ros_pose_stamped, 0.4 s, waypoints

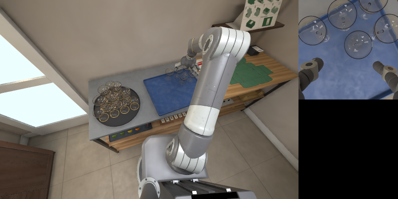R 722 -191 206, 25 -5 -97, -23 -97 -1, 100, tips 0 -62 176, 30 125 157, 0 61 178, -30 125 157. Camera 10 152 858, 55 -3 -84, -5 -100 0
pose: {position: {x: 0.7223, y: -0.1912, z: 0.2064}, orientation: {x: 0.985, y: -0.116, z: 0.126, w: 0.011}}
gripper: {position: 0.0999}
thumb: {thumb_x: 0.0000, thumb_y: -0.0623, thumb_z: 0.1764}
index: {index_x: 0.0303, index_y: 0.1246, index_z: 0.1569}
middle: {middle_x: 0.0000, middle_y: 0.0610, middle_z: 0.1783}
ring: {ring_x: -0.0303, ring_y: 0.1247, ring_z: 0.1570}

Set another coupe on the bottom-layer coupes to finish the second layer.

pose: {position: {x: 0.7843, y: -0.3303, z: 0.1531}, orientation: {x: 0.963, y: -0.236, z: 0.129, w: 0.031}}
gripper: {position: 0.1006}
thumb: {thumb_x: 0.0000, thumb_y: -0.0622, thumb_z: 0.1763}
index: {index_x: 0.0303, index_y: 0.1247, index_z: 0.1568}
middle: {middle_x: 0.0000, middle_y: 0.0613, middle_z: 0.1783}
ring: {ring_x: -0.0303, ring_y: 0.1248, ring_z: 0.1572}
